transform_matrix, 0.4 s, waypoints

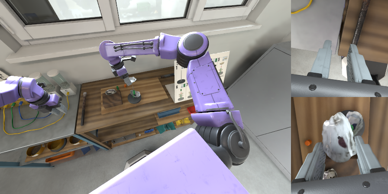R 559 -153 188, -2 -26 -97, -100 7 0, 51. L 564 252 136, 5 0 -100, -22 -98 -1, 29. Camera 115 -35 620, 51 -29 -81, -48 -87 0
right matrix: -0.069 -0.997 -0.021 0.559 -0.964 0.072 -0.256 -0.153 0.257 0.002 -0.966 0.188; gripper: 0.051
left matrix: 0.975 -0.219 0.047 0.564 -0.220 -0.976 0.001 0.252 0.046 -0.011 -0.999 0.136; gripper: 0.029

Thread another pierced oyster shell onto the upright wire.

right matrix: -0.069 -0.997 -0.022 0.535 -0.964 0.073 -0.256 -0.155 0.257 0.004 -0.966 0.172; gripper: 0.046
left matrix: 0.975 -0.219 0.045 0.563 -0.220 -0.976 0.002 0.252 0.043 -0.011 -0.999 0.136
